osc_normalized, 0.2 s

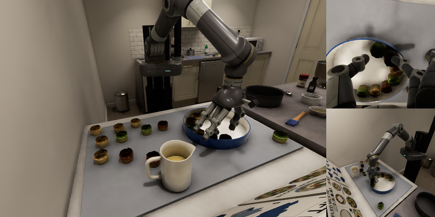R 648 342 92, 2 -3 -100, 47 -88 4, 56, tips 0 -41 176, 30 116 163, 0 38 178, -30 117 163. Base. Camera 1183 153 435, -90 -9 -43, -8 100 -4

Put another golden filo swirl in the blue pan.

[-0.073, -0.229, 0.068, 0.004, 0.008, 0.076, 0.25, 0.000, 0.000, 0.000, 0.000, 0.015, -0.016, 0.000, 0.000, 0.000, 0.000, 0.015, -0.009, 0.000, 0.000, 0.000]
